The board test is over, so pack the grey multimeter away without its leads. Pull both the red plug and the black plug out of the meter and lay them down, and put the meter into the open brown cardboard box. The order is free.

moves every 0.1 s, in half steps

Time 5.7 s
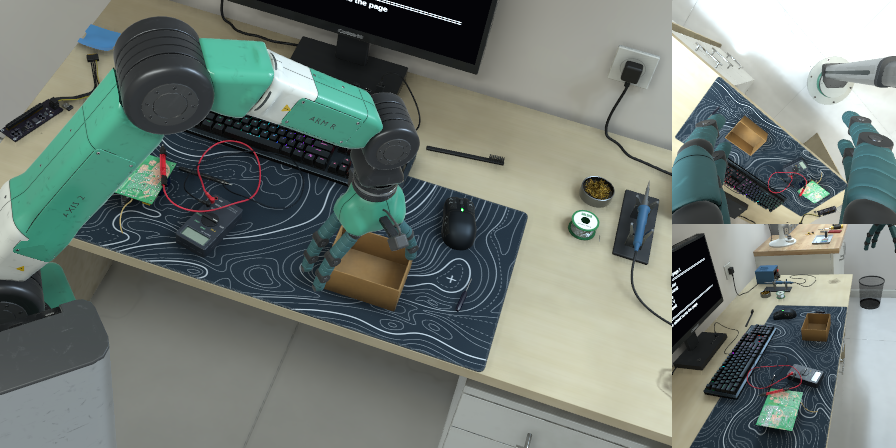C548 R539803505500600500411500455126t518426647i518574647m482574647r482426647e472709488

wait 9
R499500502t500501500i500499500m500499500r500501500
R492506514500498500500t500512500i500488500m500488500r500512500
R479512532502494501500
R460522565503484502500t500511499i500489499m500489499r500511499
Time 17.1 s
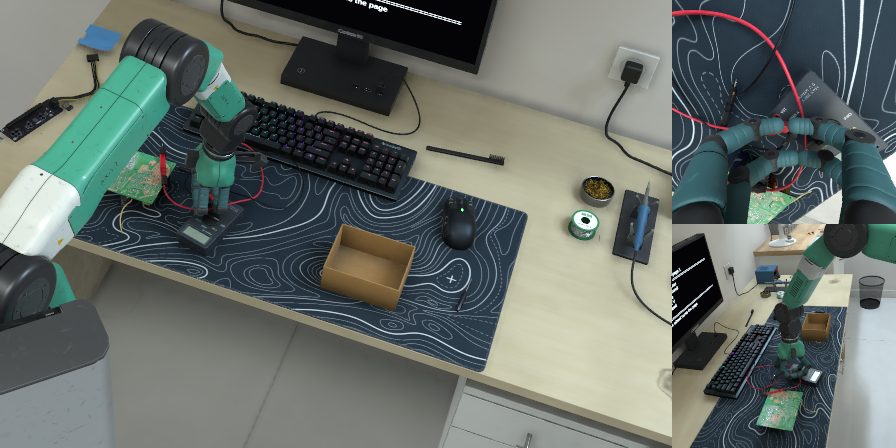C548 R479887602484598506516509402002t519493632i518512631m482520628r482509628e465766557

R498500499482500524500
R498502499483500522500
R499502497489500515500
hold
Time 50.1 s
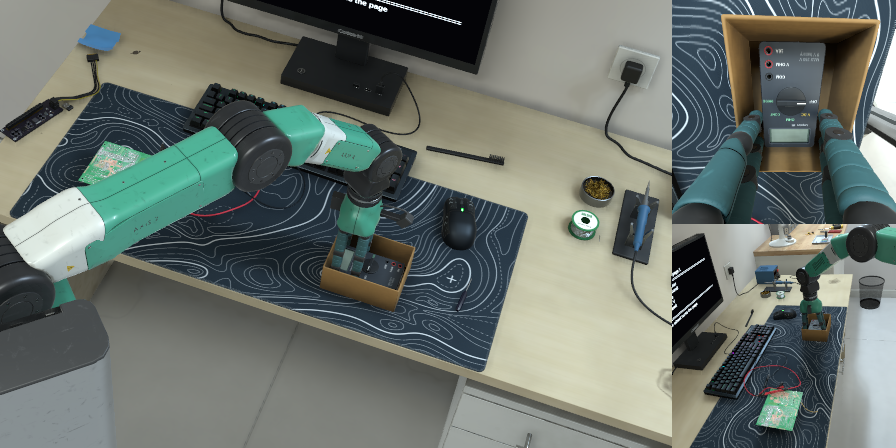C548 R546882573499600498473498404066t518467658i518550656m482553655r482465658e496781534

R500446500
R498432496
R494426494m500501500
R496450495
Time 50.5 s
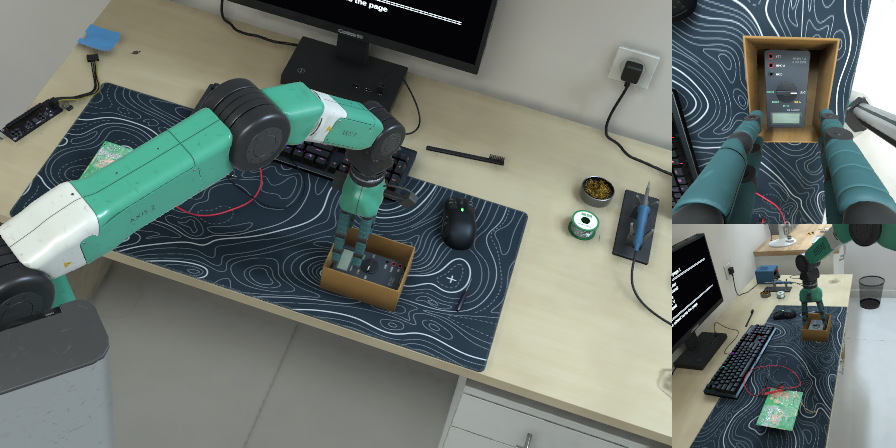C548 R546868573499600499473498404066t518468658i518550656m482553655r482465658e495770533

hold
R500500500
hold
hold
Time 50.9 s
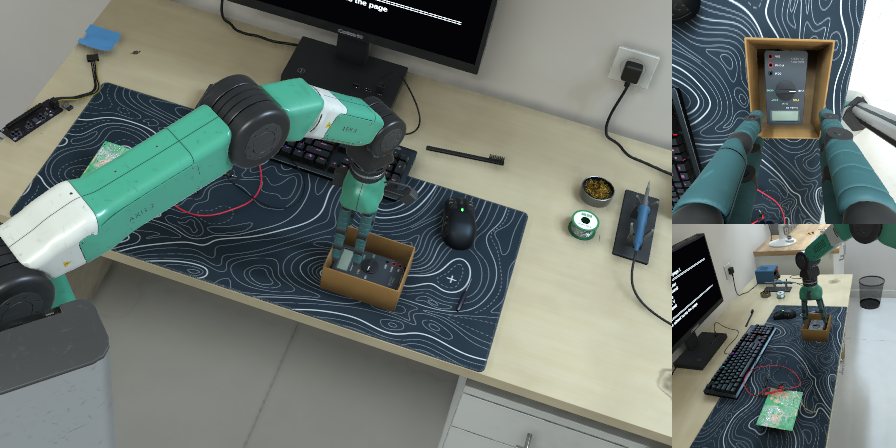C548 R545867573499600498473498404066t518468658i518550656m482553656r482465658e494768533

R496490495
R491476492
R485456487
R479440481
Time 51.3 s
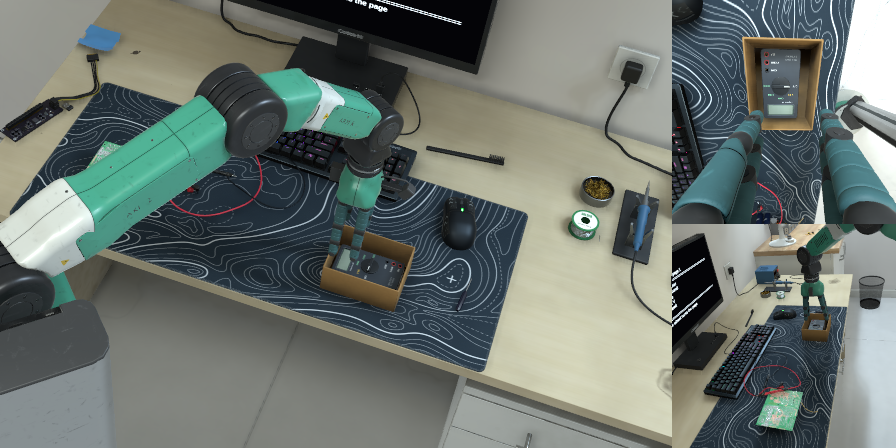C548 R543861571499600499473498404066t518468658i518550656m482553656r482465658e493762532

R480440479
R482452483
R490472490
hold
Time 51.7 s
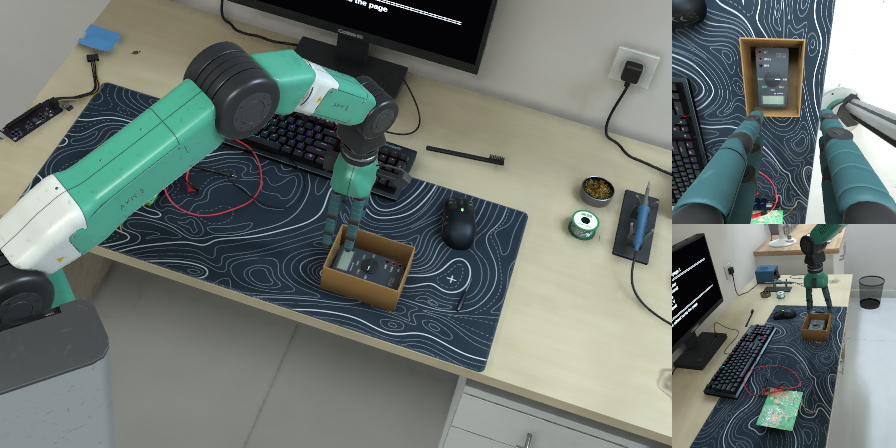C548 R540852568499600499473498404066t518468658i518550656m482553656r482465658e490751529

hold
hold
hold
Rt500499500r500499500
Rt500491499i500505499m500505499r500492499
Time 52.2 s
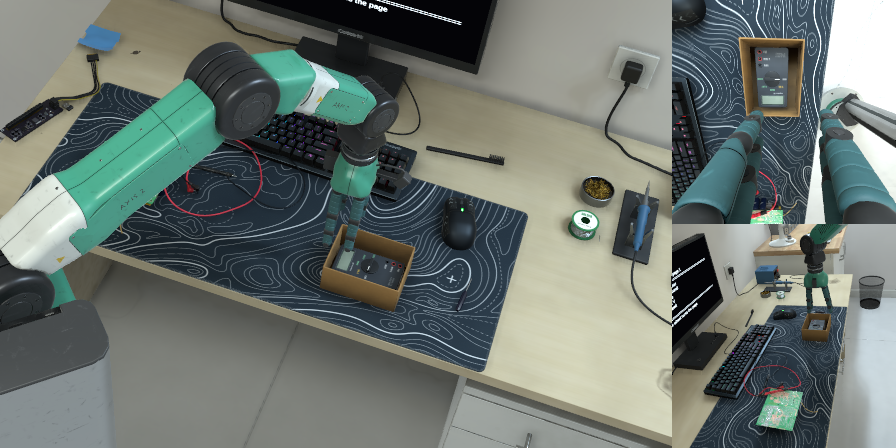C548 R540852568499600498473498404067t518467658i518550656m482553656r482464658e490751529

Rt500476496i500513496m500512496r500478496
Rt500469493i500520493m500518493r500467492
Rt500470491i500520491m500518492r500466489
Rt500478492
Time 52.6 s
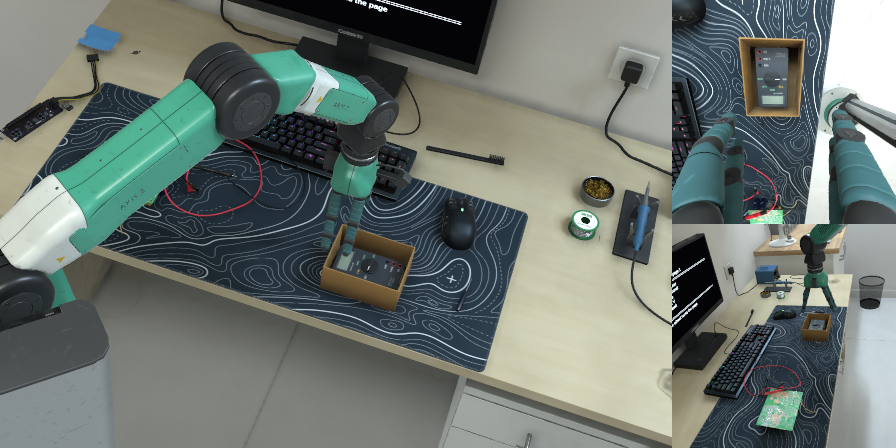C548 R540852568499600498473498404117t518434650i518567651m482567651r482436652e490751529

hold
hold
hold
Rt500501500
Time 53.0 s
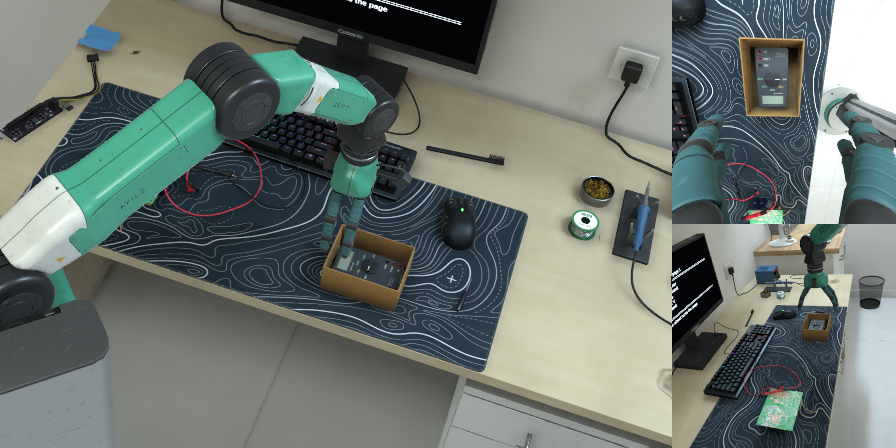C548 R540852568499600498473498404126t518425647i518574646m482573647r482427647e490751529

Rt500501500
hold
hold
hold
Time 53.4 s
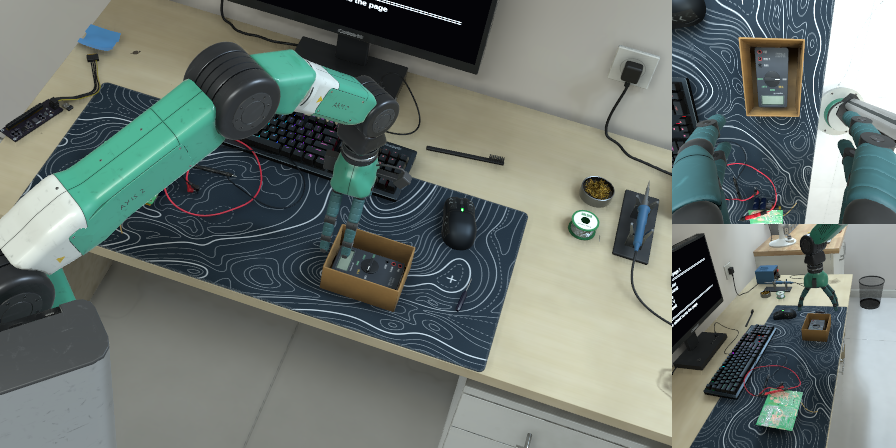C548 R540852568499600498473498404126t518426647i518574646m482574647r482426647e490751529

hold
hold
hold
hold
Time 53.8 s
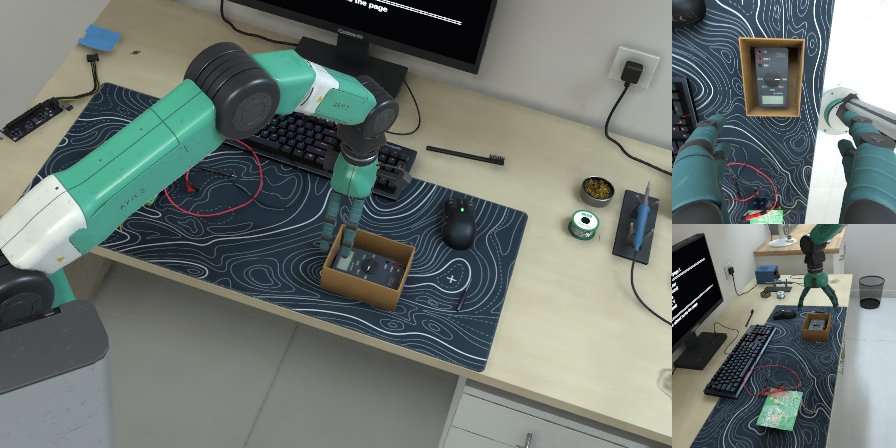C548 R540852568499600498473498404126t518426647i518574646m482574647r482426647e490751529

done
